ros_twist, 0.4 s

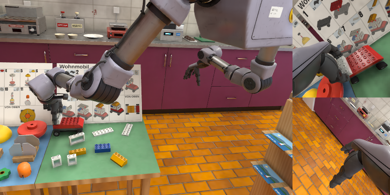R 491 -317 148, 0 0 -100, 100 0 0, 96, tips 15 -12 123, 26 105 124, 5 106 125, -16 106 122, -40 102 103. L 509 470 72, 0 0 -100, -93 37 0, 57, tips 15 -8 124, 24 -80 125, 5 -81 125, -12 -42 56, -28 -40 51. Base. Camera -393 584 597, 76 -49 -43, -52 -85 7

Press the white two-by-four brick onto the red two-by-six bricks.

right_twist: {linear: {x: 0.000, y: 0.000, z: 0.000}, angular: {x: 0.00, y: 0.00, z: 0.00}}
right_gripper: {position: 0.096}
right_thumb: {thumb_x: 0.000, thumb_y: 0.000, thumb_z: 0.000}
right_index: {index_x: 0.000, index_y: 0.000, index_z: 0.000}
right_middle: {middle_x: 0.000, middle_y: 0.000, middle_z: 0.000}
right_ring: {ring_x: 0.000, ring_y: 0.000, ring_z: 0.000}
right_little: {little_x: 0.000, little_y: 0.000, little_z: 0.000}
left_twist: {linear: {x: -0.001, y: -0.001, z: -0.002}, angular: {x: 0.00, y: 0.00, z: 0.00}}
left_gripper: {position: 0.043}
left_thumb: {thumb_x: 0.000, thumb_y: 0.000, thumb_z: 0.000}
left_index: {index_x: 0.000, index_y: 0.000, index_z: 0.000}
left_middle: {middle_x: 0.000, middle_y: 0.000, middle_z: 0.000}
left_ring: {ring_x: 0.000, ring_y: 0.000, ring_z: 0.000}
left_little: {little_x: 0.000, little_y: 0.000, little_z: 0.000}
cmd_vel: {linear: {x: 0.000, y: 0.000}, angular: {z: 0.000}}
